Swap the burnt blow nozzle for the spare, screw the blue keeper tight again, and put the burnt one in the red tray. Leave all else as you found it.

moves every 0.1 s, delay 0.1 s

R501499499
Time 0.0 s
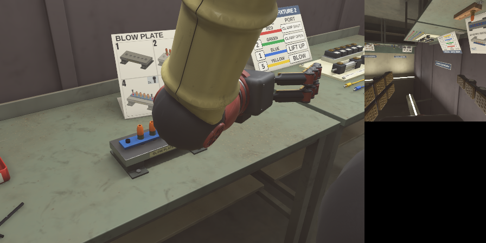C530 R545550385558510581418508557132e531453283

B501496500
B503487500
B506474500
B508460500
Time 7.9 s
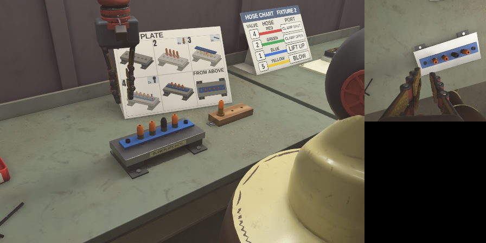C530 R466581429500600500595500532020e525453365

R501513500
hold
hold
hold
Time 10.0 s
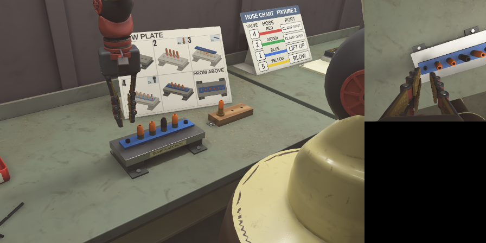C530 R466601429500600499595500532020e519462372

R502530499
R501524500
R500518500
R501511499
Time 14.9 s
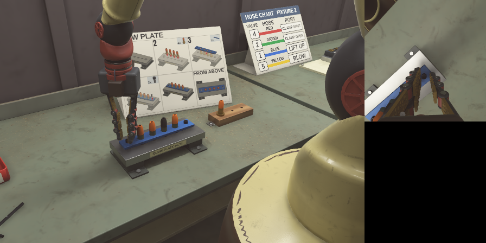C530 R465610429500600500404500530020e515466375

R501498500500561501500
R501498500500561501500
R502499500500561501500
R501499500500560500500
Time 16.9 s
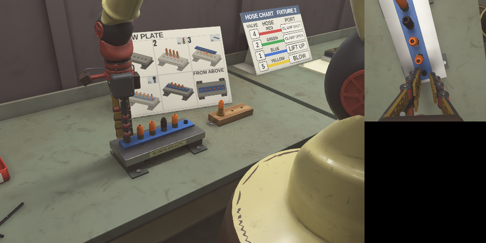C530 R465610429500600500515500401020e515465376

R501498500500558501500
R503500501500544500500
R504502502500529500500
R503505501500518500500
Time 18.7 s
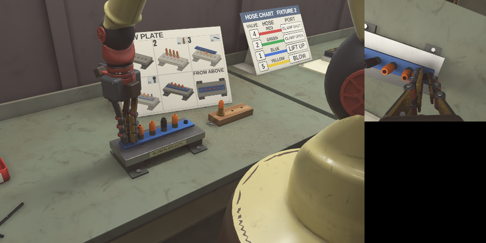C530 R466613429500600500443500418010e514466377

hold
hold
R501499499500497500500
R501499499500477500500
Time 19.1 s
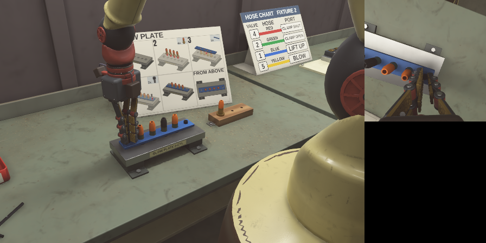C530 R466613429500600500444500417009e514466377

R501499499500455500500
R501499499500443500500
R501499499500441500500
R501499499500441500500
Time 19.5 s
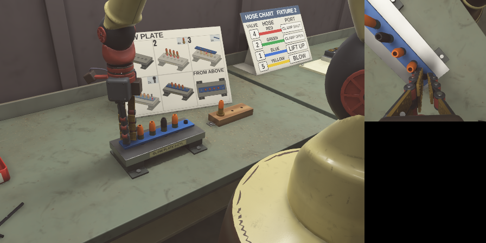C530 R466613429500600500511500401009e514466377

R501499499500441500500
R501499499500441500500
R501499499500441500500
R501499499500441500500
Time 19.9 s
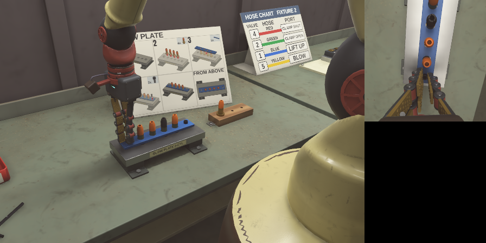C530 R466613430500600500581500442009e514466378

R501499499500440500500
R500499499500440500500
R500499499500440500500
R500499499500441500500
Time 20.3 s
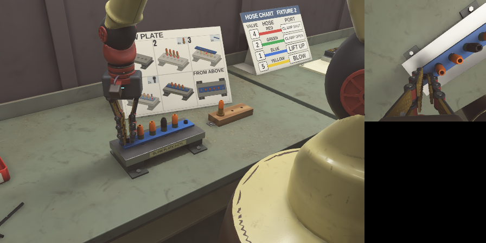C530 R466613430500600500598500522009e514465378

R500499499501441500500
R500499499501441500500
R500499499500440499500
R500499499500440499500
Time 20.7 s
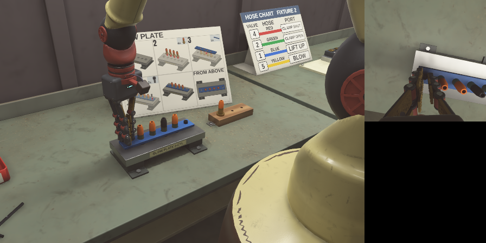C530 R466613430500600500549500587009e514465378

R500499499500441499500
R501499499500441500500
R501499498500441500500
R501499498500440500500
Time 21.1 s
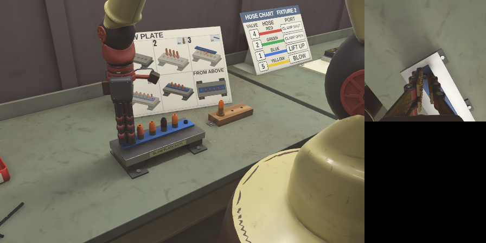C530 R466613430500600500469500595009e513465378

R501499498500440500500
R501499498500441500500
R501499498501441500500
R501499499501441500500
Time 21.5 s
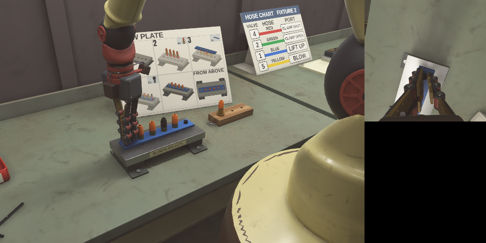C530 R465613430500600500409500540009e513465378

R501499499500440499500
R501499499500440499500
R501499499500444499500
R501499499500464500500
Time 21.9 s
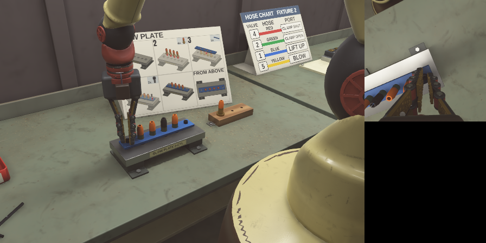C530 R465613430500600500408500460009e513465378

hold
hold
R501499499500500500500
Re509516491
Re509516491
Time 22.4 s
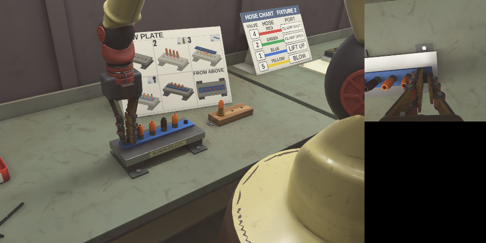C530 R465613430500600500414500449009e513465378

hold
hold
R501499499501500500514
R501499499501500500510
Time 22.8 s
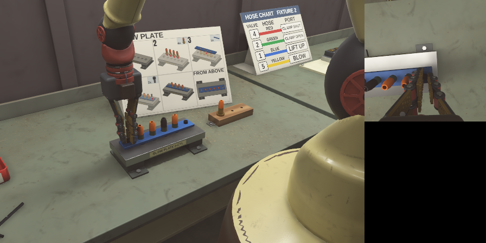C530 R465613430500600500414500449009e513465378

hold
hold
hold
hold
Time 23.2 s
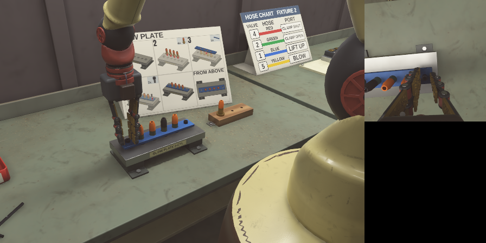C530 R466613429501600500414501449021e513465377

R501497500500503501500
R501493500500515501500
R501489500500528500500
R499490499500536500500
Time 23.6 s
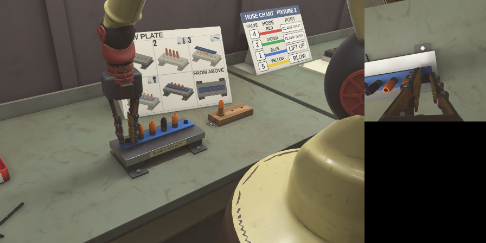C530 R466611430500600500406500466019e514464377

R497494497500539500500
R498497497500547500500
R499498499500555501500
R501499500500559501500
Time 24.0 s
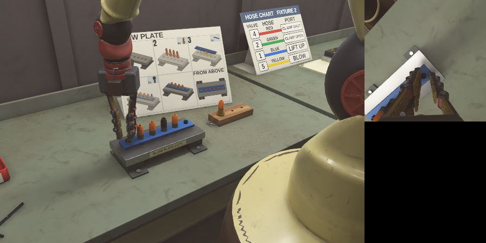C530 R464610429500600500405500530019e514464376

R502499500500560501500
R502498500500560500500
R501498499500561500500
R501499499500561501500
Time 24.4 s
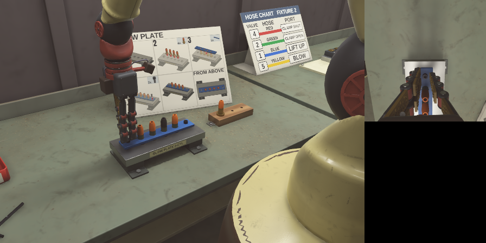C530 R465610429500600500460500592019e514463377

R501499499500561501500
R501498500500560501500
R501498500499560500500
R501499499499560500500
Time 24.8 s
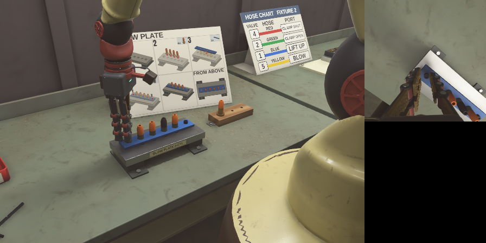C530 R465610429500600500542500591019e514463377

R501498500500561501500
R501498500500561501500
R502498499500561501500
R501498499500560500500
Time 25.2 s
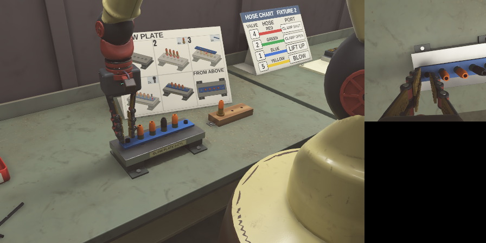C530 R465610429500600500596500527019e514463377

R501498499500560500500
R500498499500560500500
R501499499500561501500
R501498499500561501500
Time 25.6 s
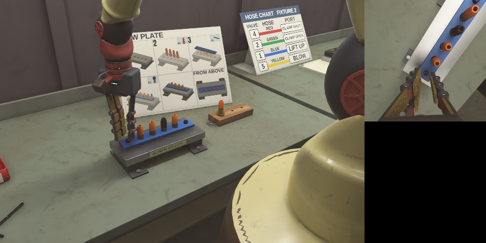C530 R465610429500600500584500446020e514463377

R501499499500561501500
R501498499500560500500
R501499499500560500500
R500499499500560500500
